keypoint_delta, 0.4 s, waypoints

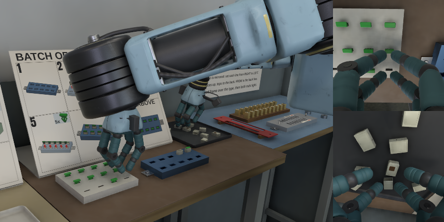R 93 370 1156, -18 98 10, -47 0 -88, 37, tips 19 -26 111, 19 27 111, -19 17 131, -19 -17 131. L -77 350 765, 0 100 -1, 73 0 69, 5, tips 19 11 131, 19 -10 131, -19 -10 131, -19 10 131. Base. Camera 394, 2 27 96, 100 -8 0

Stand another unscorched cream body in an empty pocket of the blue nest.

R500505500498500496502500504t500500500i500499499m500500500r500500500 L500506499504499505497499498t500500500i500500500m500500500r500500500 B500500500
